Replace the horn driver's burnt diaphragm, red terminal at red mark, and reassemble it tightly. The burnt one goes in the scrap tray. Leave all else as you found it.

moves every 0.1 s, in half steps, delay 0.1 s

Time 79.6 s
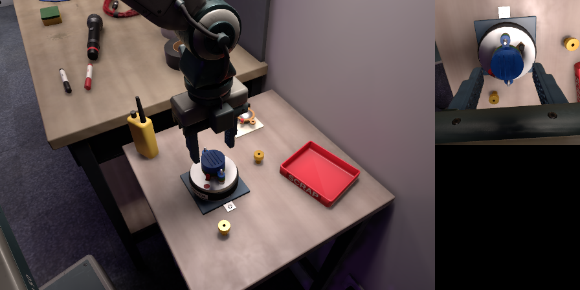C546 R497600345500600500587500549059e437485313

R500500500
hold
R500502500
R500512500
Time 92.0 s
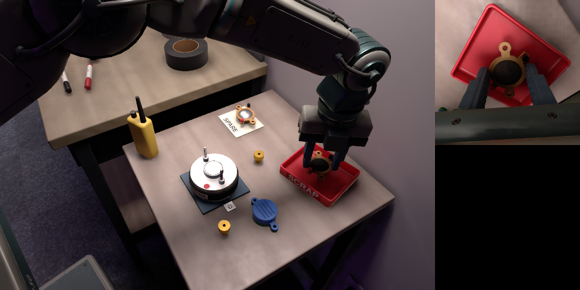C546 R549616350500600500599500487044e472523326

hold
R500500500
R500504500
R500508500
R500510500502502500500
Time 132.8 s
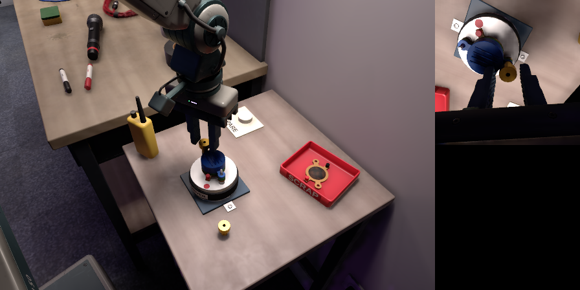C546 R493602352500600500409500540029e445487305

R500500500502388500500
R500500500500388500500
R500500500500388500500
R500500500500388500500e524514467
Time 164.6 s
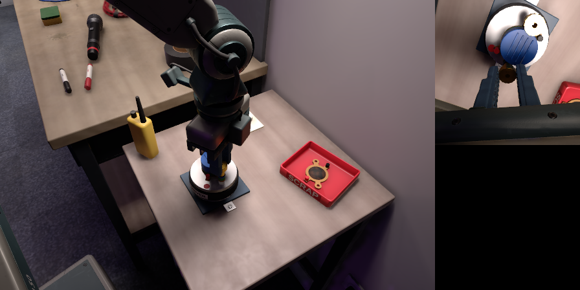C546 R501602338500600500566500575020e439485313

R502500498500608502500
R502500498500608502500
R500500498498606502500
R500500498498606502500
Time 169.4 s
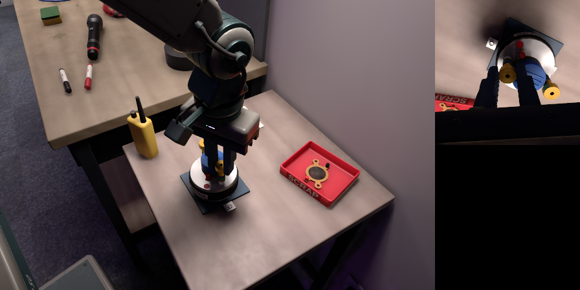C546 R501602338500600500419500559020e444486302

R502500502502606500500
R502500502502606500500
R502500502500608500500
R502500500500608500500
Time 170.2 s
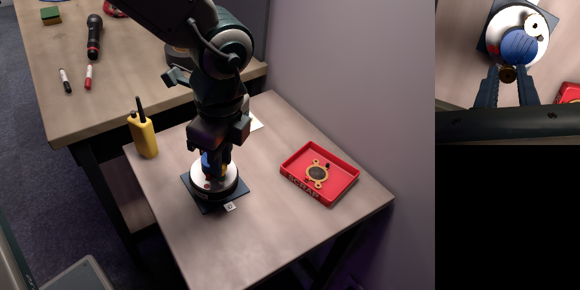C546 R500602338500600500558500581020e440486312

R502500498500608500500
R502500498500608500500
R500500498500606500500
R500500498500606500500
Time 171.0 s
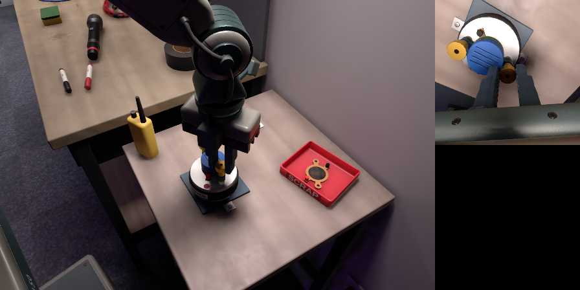C546 R501602338500600500588500453020e435487322

hold
R500500500500500500500
hold
hold
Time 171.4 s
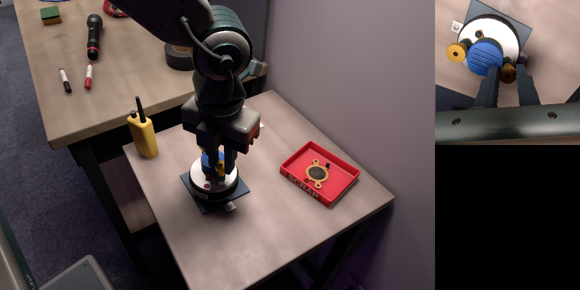C546 R501602338500600500587500450020e435487322

hold
R498500498500454500510
R498500498500410500509
R500500498500394500500
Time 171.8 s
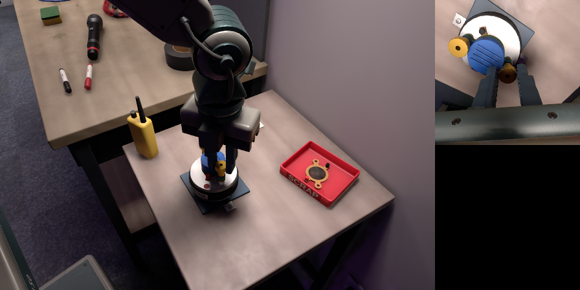C546 R501602338500600500595500470030e436486321

R500500500500394500500
R500500500500394500500
R500498500500394500500
R500498500500394500500
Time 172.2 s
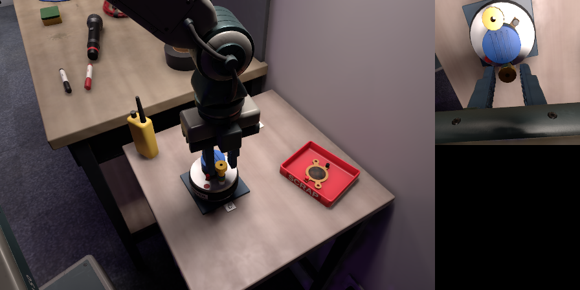C546 R501602338500600500589500546029e438486316

R500500500500394500500
R500500500500394500500
R500500500500394500500
R500500500500394500500
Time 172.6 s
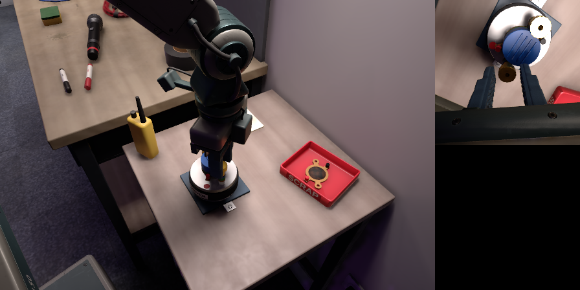C546 R501602338500600500531500595029e440486311

R500500500500394500500
R500500500500394500500e516502468
R500500500500394500500
R500500498500394500500
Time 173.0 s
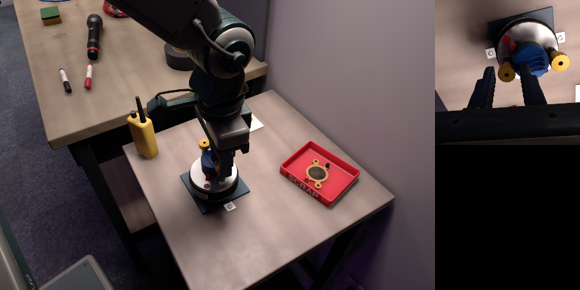C546 R501602338500600500455500589029e443486305

R500500500500392500500
R500500500500394500500
R500500500502394500500
R500500500502394500500
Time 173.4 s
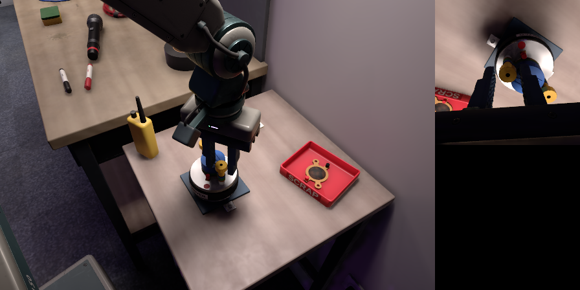C546 R501602338500600500405500531029e446487300

R500500500500394500500
R500500500500394500500
R500500500500394498500
R500500500500394498500
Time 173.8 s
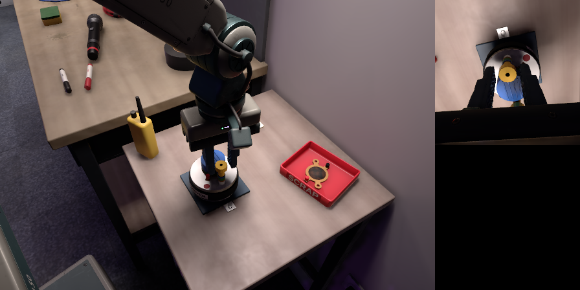C546 R501602338500600500411500455029e449488294

R500500500500400500500
R500500500500438500500
R500500500500476500500
hold
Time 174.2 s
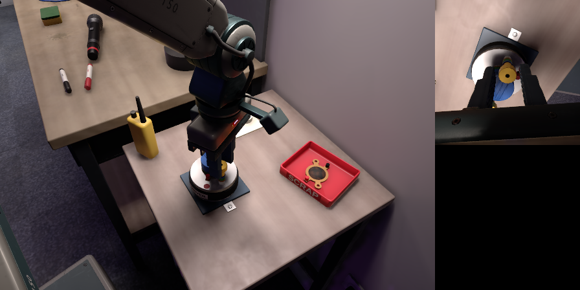C546 R501602338500600500449500414029e452490289

hold
R500500498500546500471
R500500500500588500500
R500500502500606500500
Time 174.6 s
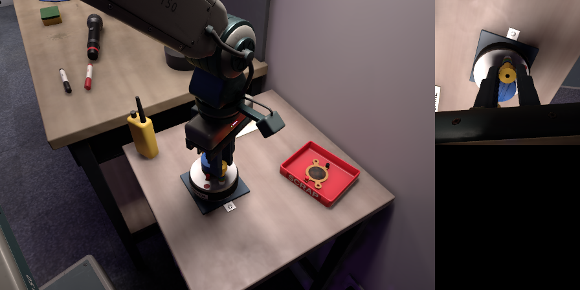C546 R501602338500600500433500426020e451489290

R500500502500606500500e487492525
R500500502500606500500
R500500502500606500500
R500500502500606500500
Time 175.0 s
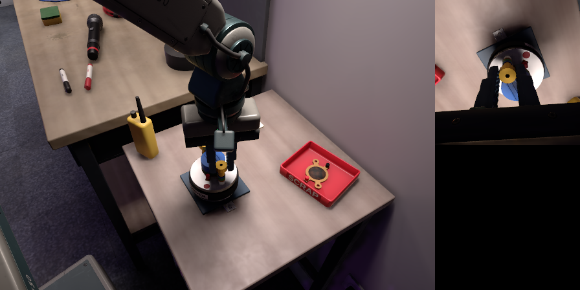C546 R501602338500600500400500495019e448487296

R500500502500606500500
R500500502500608500500
R502500502500608502500
R502500502500606502500
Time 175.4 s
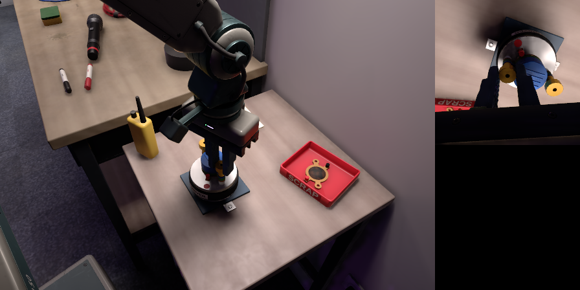C546 R501602338500600500426500567019e445486302

R502500500500606500500
R502500500500606498500
R502500500500606500500
R502500500500606500500
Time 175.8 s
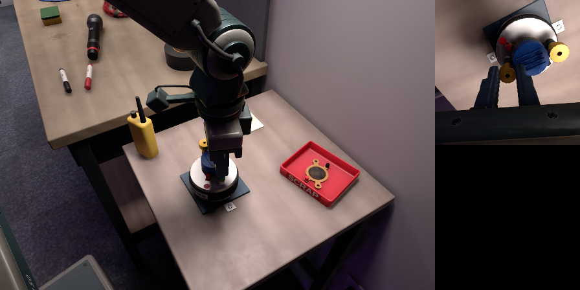C546 R501602338500600500494500600019e442486307

R502500500500606500500
R502500500500606500500
R502500500500606500500e490500519
R502500500500606500500
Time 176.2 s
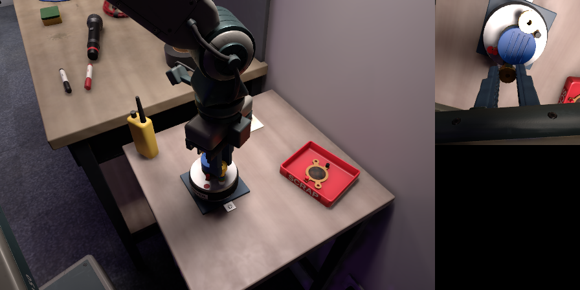C546 R501602338500600500566500575019e440486313

R500500500498606500500
R500500500498608500500
R500500500500608500500
R500500498500606502500
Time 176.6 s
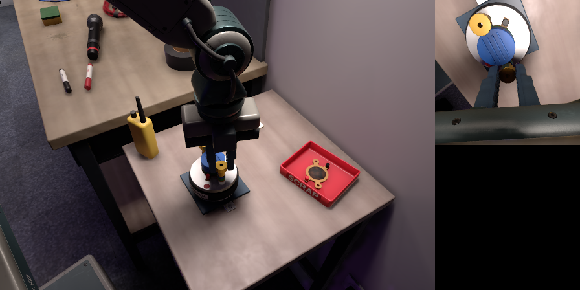C546 R501602338500600500600500506019e437486318

R500500498500598502500
R500500498498562502500
R500500500498524502500
hold
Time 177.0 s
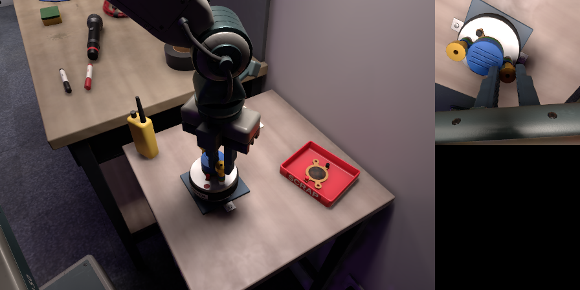C546 R501602338500600500587500452019e435487323

R500500500500500500500
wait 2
R500500498500456500510
R500500498500412500500
R500500500500394500500
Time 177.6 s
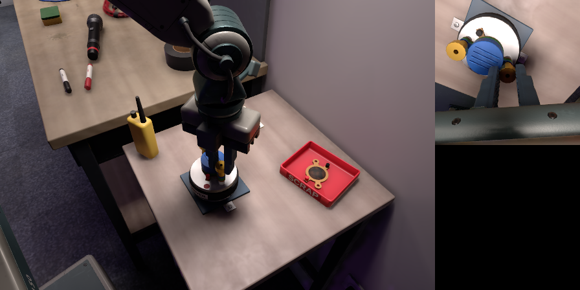C546 R501602338500600500592500461022e435487322

R500500502500394500500e514496467
R500500500500394500500
R500498498502394500500
R498500500502394500500
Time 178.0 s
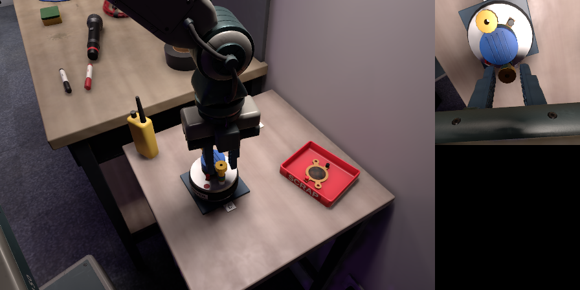C546 R501602338500600500593500537029e438486316

R500500500500394500500
R500500500500394500500
R500500500500394500500
R500500500500394500500
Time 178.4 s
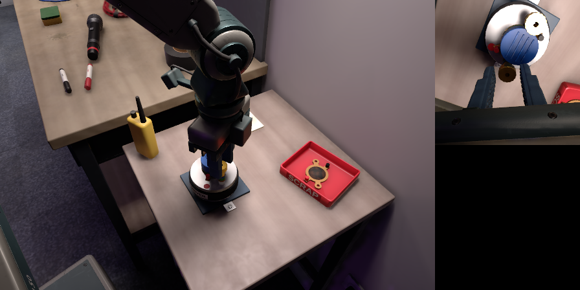C546 R501602338500600500540500592029e440486311

R500500500500394500500
R500500500500394500500
R500500500500394500500
R500500500500394500500
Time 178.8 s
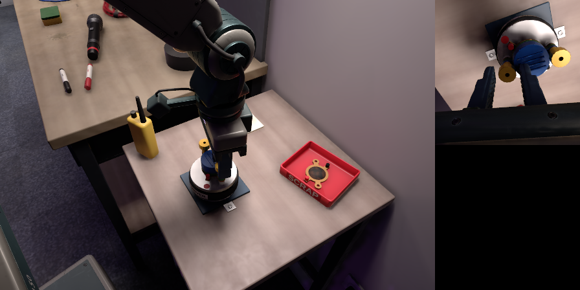C546 R501602338500600500464500593029e443486306

R500500500500394500500
R500500500502394500500e516504468
R500500500502394500500
R500500498500394498500
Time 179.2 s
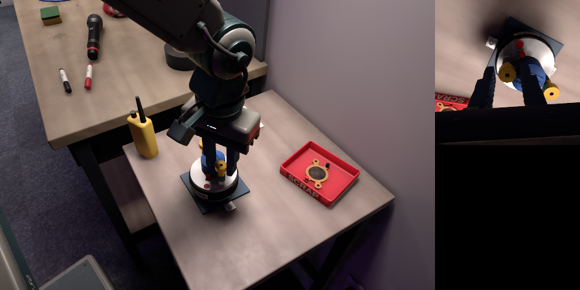C546 R501602338500600500408500540029e446487300

R500500500500394498500
R500500500500394500500
R500500500500394500500
R500500500500394500500
